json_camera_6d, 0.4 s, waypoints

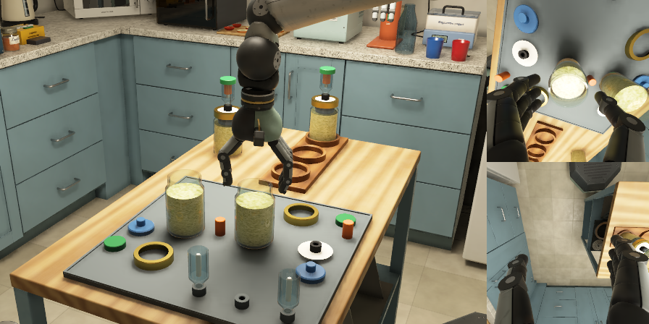R 427 -449 1734, -1 92 40, -33 38 -87, 126, tips 0 -75 145, 23 74 147, 0 74 147, -23 74 147. L 23 33 1100, -1 91 40, -100 -3 5, 86, tips 0 53 145, 23 -51 146, 0 -51 147, -23 -51 147. Base. Camera 615, 1 -92 -40
{"right": {"position": [0.427, -0.449, 1.734], "rotation": [0.944, 0.142, -0.299, -0.330, 0.376, -0.866], "gripper": 0.126, "thumb": [0.000, -0.075, 0.145], "index": [0.023, 0.074, 0.147], "middle": [0.000, 0.074, 0.147], "ring": [-0.023, 0.074, 0.147]}, "left": {"position": [0.023, 0.033, 1.100], "rotation": [-0.057, 0.403, -0.913, -0.998, -0.035, 0.047], "gripper": 0.086, "thumb": [0.000, 0.053, 0.145], "index": [0.023, -0.051, 0.146], "middle": [0.000, -0.051, 0.147], "ring": [-0.023, -0.051, 0.147]}, "base": [0.000, 0.000, 0.000]}

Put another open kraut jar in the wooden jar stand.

{"right": {"position": [0.427, -0.449, 1.734], "rotation": [0.944, 0.142, -0.298, -0.330, 0.376, -0.866], "gripper": 0.126, "thumb": [0.000, -0.075, 0.145], "index": [0.023, 0.074, 0.147], "middle": [0.000, 0.074, 0.147], "ring": [-0.023, 0.074, 0.147]}, "left": {"position": [0.023, 0.049, 1.107], "rotation": [-0.058, 0.404, -0.913, -0.998, -0.035, 0.047], "gripper": 0.074, "thumb": [0.000, 0.048, 0.145], "index": [0.023, -0.043, 0.146], "middle": [0.000, -0.043, 0.147], "ring": [-0.023, -0.043, 0.146]}, "base": [0.000, 0.000, 0.001]}
